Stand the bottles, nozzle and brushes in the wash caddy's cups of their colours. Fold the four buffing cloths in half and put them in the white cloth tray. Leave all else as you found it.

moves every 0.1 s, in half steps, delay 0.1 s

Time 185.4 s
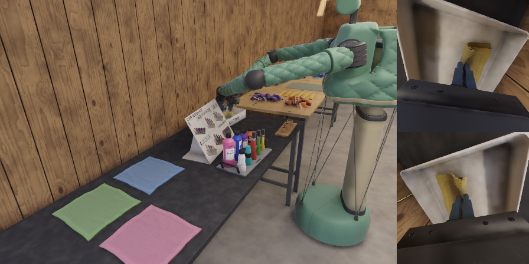C523 R557679769480597517573526437005e661580834 L527678734480597517427474563004e577580612

R520520483 L520520483
R518518484 L520520483
R521522484 L520520483
R521518484 L520520483
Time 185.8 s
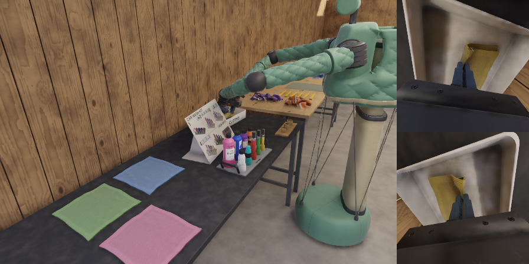C523 R560683766480597517573526437005e660582834 L531683731480597517427474563004e578582609

R521518484 L519518486e504516502
R518518484 L518518484e502512506
R515518486 L515514486e503516505
R512512490 L512510490e503518508
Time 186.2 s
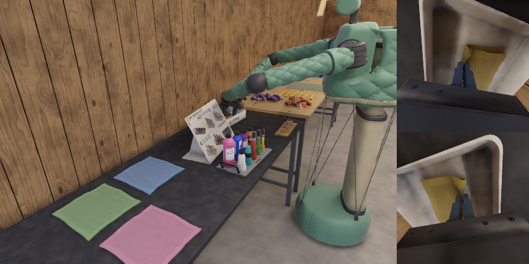C523 R564688763480597517573526437005e661585833 L534688728480596517427474563004e579584607

L508504495
hold
hold
hold
hold
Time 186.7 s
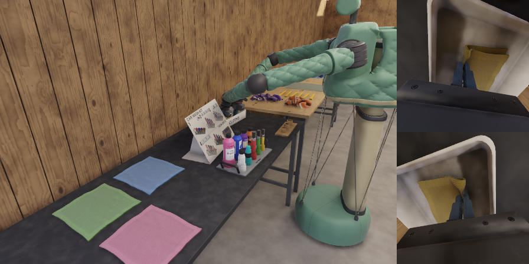C523 R565689762480597517573526437005e661586833 L535689727480597517427474563004e579585605

hold
hold
R503498501
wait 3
R502496499500500500511 L502498499500500500512
R501496497
hold
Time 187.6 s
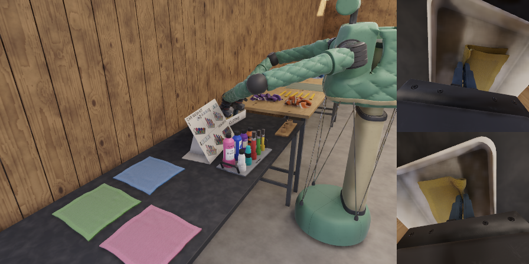C523 R565689762480597517573526437005e661586833 L535689727480597517426474563004e579585606

L502496499
R505492497 L505492497
R508484495 L508486495
R512476490 L511478491
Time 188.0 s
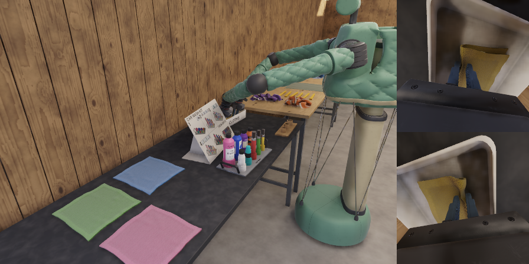C523 R565689762480597517573526437016e661586833 L535689727480597517427474563016e579585605

R513472487500498500500 L513472487
R515470486 L515468486499500498500
R514470489e493488497 L513468487
R511468491499500498500 L509466492
